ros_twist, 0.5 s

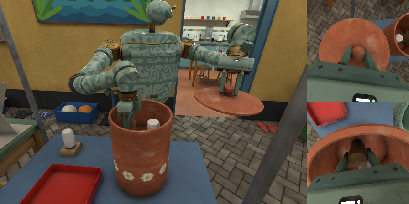R 524 -214 272, 0 0 -100, -91 42 0, 51. L 612 140 424, 37 -32 -87, -65 -76 0, 37. Base. Camera 1029 -272 628, -86 26 -44, 28 96 2

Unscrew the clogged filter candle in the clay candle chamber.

right_twist: {linear: {x: 0.000, y: 0.000, z: -0.001}, angular: {x: 0.00, y: 0.00, z: -0.07}}
right_gripper: {position: 0.066}
left_twist: {linear: {x: 0.000, y: 0.000, z: 0.000}, angular: {x: 0.00, y: 0.00, z: 0.00}}
left_gripper: {position: 0.027}
cmd_vel: {linear: {x: 0.000, y: 0.000}, angular: {z: 0.000}}
